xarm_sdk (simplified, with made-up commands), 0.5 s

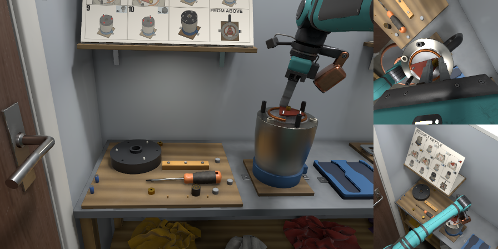R 504 93 224, 3 17 -98, 99 -14 0, 16. Base. Camera -225 185 451, 89 22 -41, 25 -97 3
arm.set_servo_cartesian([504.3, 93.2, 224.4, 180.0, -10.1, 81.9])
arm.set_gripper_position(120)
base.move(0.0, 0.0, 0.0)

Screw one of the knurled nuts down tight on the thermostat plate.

arm.set_servo_cartesian([502.6, 94.3, 224.5, 180.0, -10.0, 25.3])
arm.set_gripper_position(59)
base.move(0.1, 0.0, 0.0)
